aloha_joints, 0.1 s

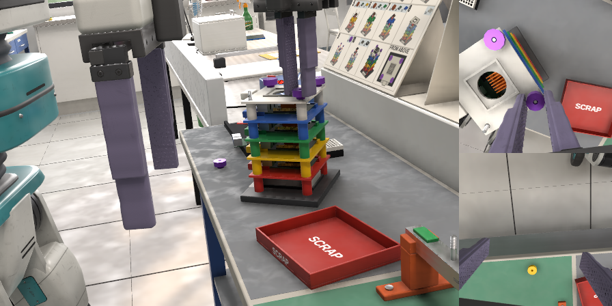R joints -28 111 26 105 107 -82 23, 403 -429 208, 0 0 -100, 0 100 0, 128. L joints 94 -5 -86 45 91 -95 -86, 563 -22 194, 0 0 -100, 70 -71 0, 25. Torso joints 380. Base. Camera 510 -901 379, -7 95 -30, 99 4 -11
[1.637, -0.085, -1.507, 0.784, 1.580, -1.658, -1.492, 0.20, -0.487, 1.934, 0.456, 1.826, 1.867, -1.436, 0.403, 1.00, 0.380, 0.000, 0.000, 0.000]

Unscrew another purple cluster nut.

[1.638, -0.088, -1.507, 0.787, 1.573, -1.661, -0.982, 0.16, -0.486, 1.934, 0.457, 1.826, 1.867, -1.438, 0.403, 1.00, 0.380, 0.000, 0.000, 0.000]
